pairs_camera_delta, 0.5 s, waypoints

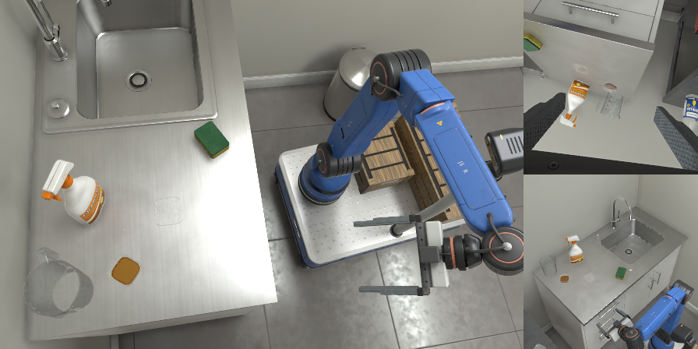R 221 179 910, -89 12 44, 5 98 -17, 128. Camera 2037, 9 -34 -93

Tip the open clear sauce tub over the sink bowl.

position x=-104 y=+4 z=+20 rotation rx=-30.7 ry=+4.7 rz=+3.5 grip=-18
